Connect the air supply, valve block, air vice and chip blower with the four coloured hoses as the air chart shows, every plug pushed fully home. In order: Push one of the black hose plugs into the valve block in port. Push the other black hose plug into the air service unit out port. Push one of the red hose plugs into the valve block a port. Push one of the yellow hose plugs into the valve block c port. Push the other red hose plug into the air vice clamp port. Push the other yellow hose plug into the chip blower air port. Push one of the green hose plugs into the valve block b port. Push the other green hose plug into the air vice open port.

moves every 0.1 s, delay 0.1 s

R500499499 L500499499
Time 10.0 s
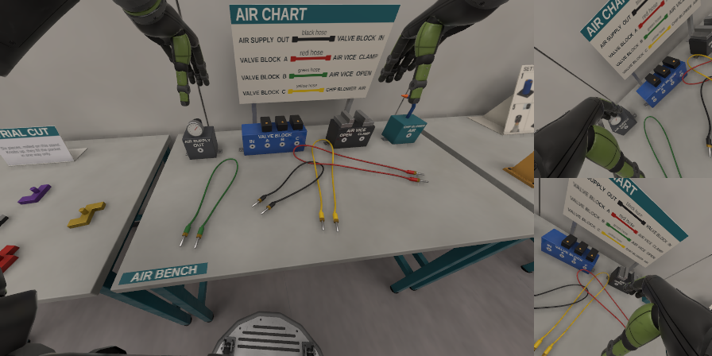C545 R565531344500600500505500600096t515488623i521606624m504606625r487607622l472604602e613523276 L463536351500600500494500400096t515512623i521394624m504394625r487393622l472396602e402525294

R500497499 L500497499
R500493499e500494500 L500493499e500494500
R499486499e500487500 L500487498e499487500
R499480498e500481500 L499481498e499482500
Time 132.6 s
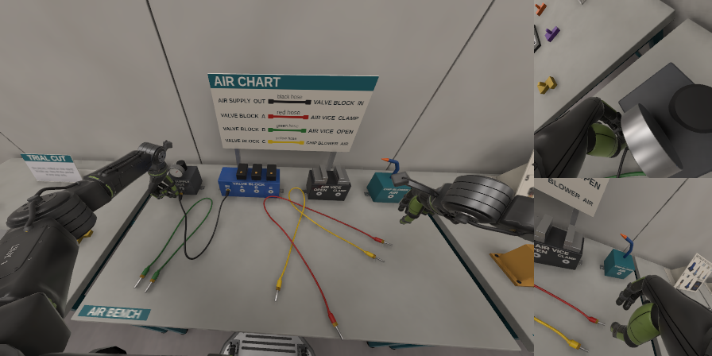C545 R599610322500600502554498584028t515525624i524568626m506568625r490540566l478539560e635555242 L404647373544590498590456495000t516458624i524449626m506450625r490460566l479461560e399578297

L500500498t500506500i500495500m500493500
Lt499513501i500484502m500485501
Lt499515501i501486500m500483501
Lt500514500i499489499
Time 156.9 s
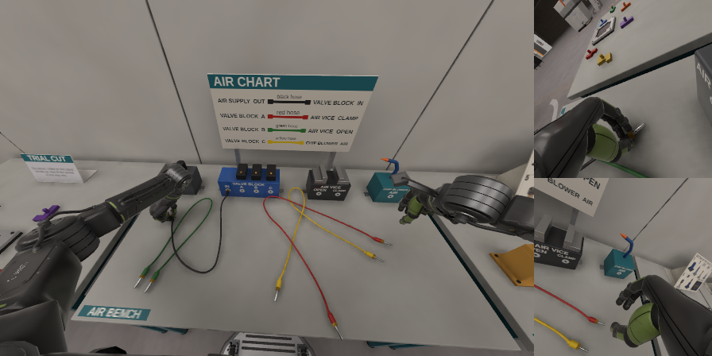C545 R599610322500600502554498584028t515525624i524568626m506568625r490540566l478539560e635555242 L404655351504600501593496536005t516464624i524443625m506445624r490457556l478458551e397589290

L498492498501506494500t502476490l500500499
L498494497501511489500t501489495i498506498m500506498
L497491497502513487500t501491496i498506498r500500501l501500500
L497489497502513487500t499505504i500500502m500500503r501502510l501503509
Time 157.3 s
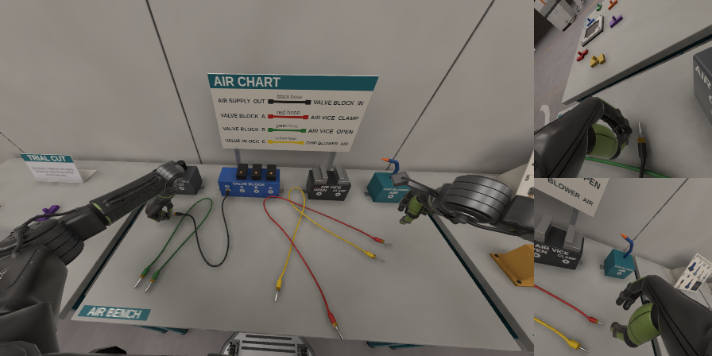C545 R599610322500600502554498584028t515525624i524568626m506568625r490540566l478539560e635555241 L404652350518598502596482523000t516454621i523447624m506449623r490457556l478458551e391587285

L498491497502510489500t499504503i501501501m500501502
L499496498501505495500t499502503i501503501
Lt500494498i499505499m500504499l500500501
L500499500500500500500t501483493i497509496m499508496r499500498l501499498
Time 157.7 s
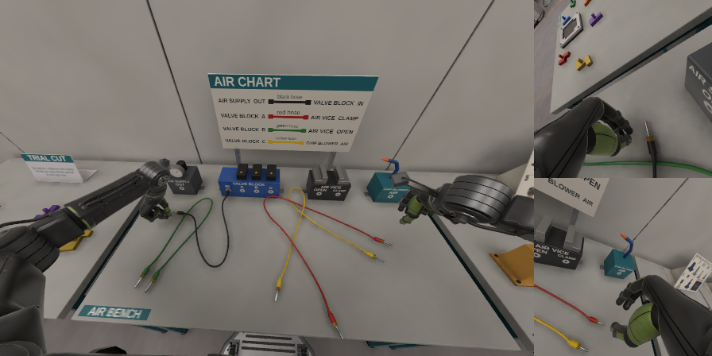C545 R599610322500600502554498584028t515525624i524568626m506568625r490540566l478539560e635555242 L404650349527596501595473513000t516457625i524448626m506449625r491459565l479461559e387585281

L500499499t501487495i498507497m499507497
Lt500494498i499504499m500503499r500500497l501499497
L502499499t500498499i500503499m501501499r500500497
L510499501t500498499i500502499m500501499l500500498
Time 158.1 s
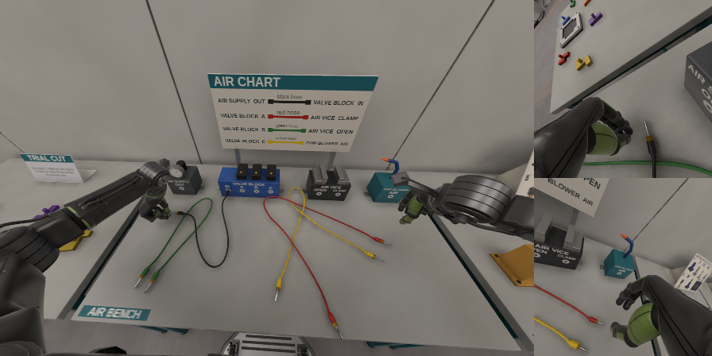C545 R599610322500600502554498584028t515525624i524568626m506568625r490540566l478539560e635555242 L404650349527596501595473513000t516456624i524448626m506450625r490459562l479460556e387585281

L517499502t500498499m500501499r500499498l500499498
L512499501l500500499
L504499500
hold
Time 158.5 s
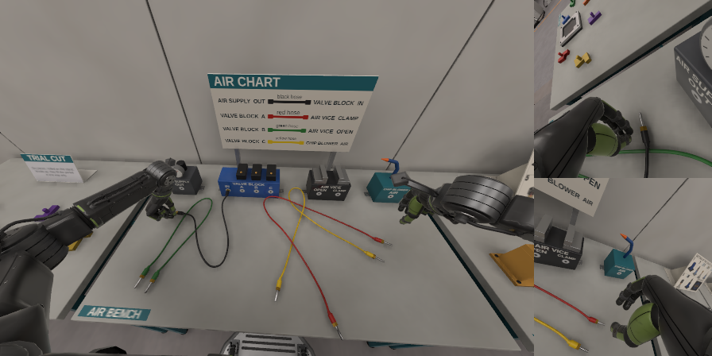C545 R599610322500600502554498584028t515525624i524568626m506568625r490540566l478539560e635555241 L409650350527596501595473513000t516457624i524448625m506450625r490459560l479460555e389586283

hold
R483506508500505500500 L500487498500502500500m499501500
R466514519499509501500 L500476496500505501500t499503500i500497500m500495500r500500501l500500501
R459519523498510500500 L500476495500511502500t499512501i500490501m500487501r500500502l501501502
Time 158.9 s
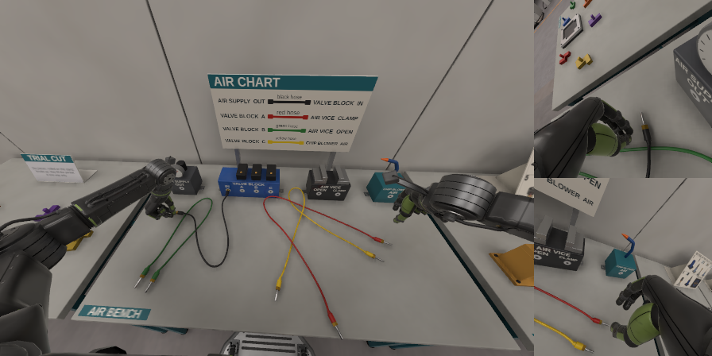C545 R591613327499600501560499580028t515525624i524568626m506568625r490540566l478539560e632552254 L409645349526596500596474510000t516457624i524448625m506449625r490459561l479460555e387584283

R460521522499511500500 L501481493501515503500t499518500i501485500m500483500r500499503l501502503
R462522520499511501500 L502481492501517504500i499487500m500486500r500500503
R463523519499511501500 L502480491501517504500t500508500m500493500l500500502
R465526518499511501500e464508548 L502480490501517504500t500503500
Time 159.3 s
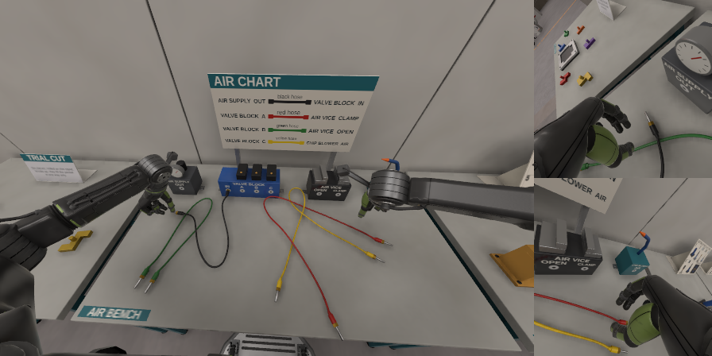C545 R574623336499600499573502569028t515525624i524568626m506568625r490540566l478539560e620553279 L410636346520598496597479485026t515474624i524433625m506432625r490459564l479462558e384580279

R466527518499510501500 L503481490500517503500r500501501
R466528518499510501500 L503481491501517503500r500501501l500500501
R469527517500510501500 L503481491501517503500r500501501l500500501
R482516509500506500500 L503481490502517503500r500500501
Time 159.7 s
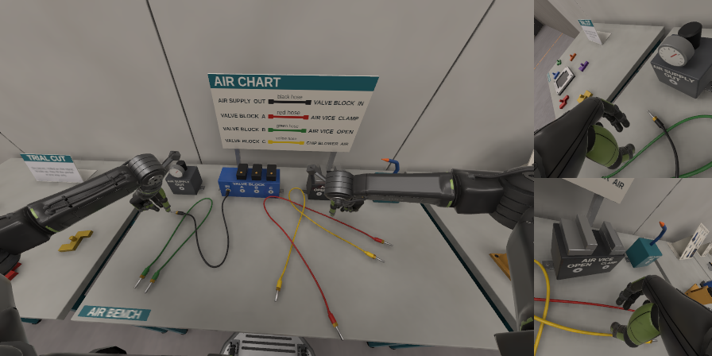C545 R560636344497600498583504556028t515525624i524568626m506568625r490540566l478539560e603560296 L411628342513599493590485460027t515474624i523432625m506432626r490460565l479461559e380576274

R495504502 L503480489502517503500
L504480487502517503500
L505481488502517503500
L504482489503517503500
